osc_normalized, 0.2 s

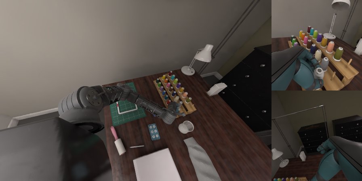R 511 -66 693, 16 71 -69, 98 -22 0, 96, tips 15 -12 123, 21 106 124, 4 106 125, -13 107 122. L 601 275 130, 65 -14 -75, -22 -98 0, 24, tips 15 -27 124, 24 -65 125, 7 -66 125, -10 -43 56. Base. Camera 179 69 846, 15 55 -82, 97 -26 0

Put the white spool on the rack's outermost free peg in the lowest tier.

[0.000, 0.000, 0.000, 0.000, 0.000, 0.000, -1.00, 0.000, 0.000, 0.000, 0.000, 0.000, 0.000, 0.000, 0.000, 0.000, 0.000, 0.000, 0.000, 0.010, -0.009, -0.070, 0.000, 0.000, 0.000, 0.81, 0.000, 0.000, 0.000, 0.000, 0.000, 0.000, 0.000, 0.000, 0.000, 0.000, 0.000, 0.000, 0.000, 0.000, 0.000]
